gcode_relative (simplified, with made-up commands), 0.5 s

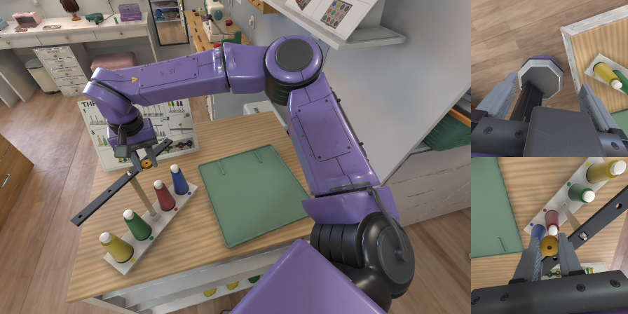R 538 -121 299, 0 0 -100, 31 95 0, 27. L 427 278 313, 0 0 -100, 56 -83 0, 94. Base. Camera 109 -53 723, 50 -45 -74, -67 -74 0

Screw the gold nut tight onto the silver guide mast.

T1 G91 G1 X12.3 Y31.7 Z3.2 A0.2 B-0.1 C3.9 S17.0
